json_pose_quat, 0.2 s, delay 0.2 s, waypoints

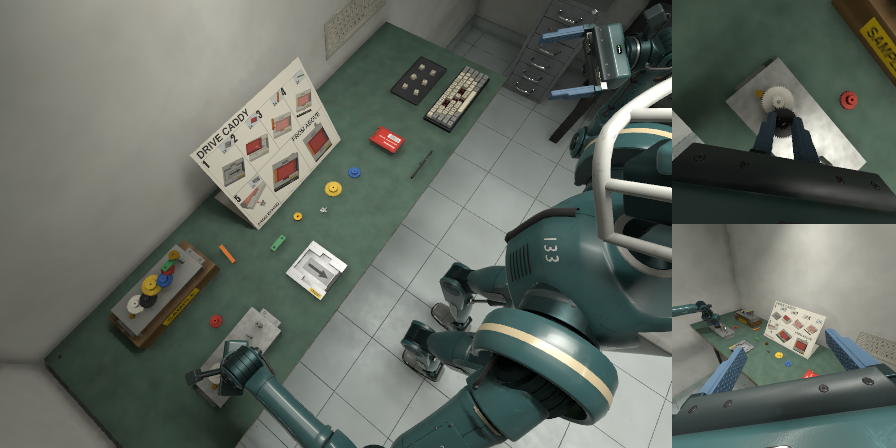R 283 -300 460, 77 61 -18, 63 -72 28, 110. L 500 561 62, 34 26 -90, 61 -79 1, 23. Base. Camera 267 402 961, 26 -31 -91, -79 -62 -2
{"right": {"position": [0.283, -0.300, 0.460], "rotation": [0.120, -0.682, -0.354, -0.629], "gripper": 0.110}, "left": {"position": [0.500, 0.561, 0.062], "rotation": [0.069, -0.923, -0.317, -0.208], "gripper": 0.023}, "base": [0.000, 0.000, 0.000]}

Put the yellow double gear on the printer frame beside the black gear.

{"left": {"position": [0.505, 0.533, 0.119], "gripper": 0.042}}
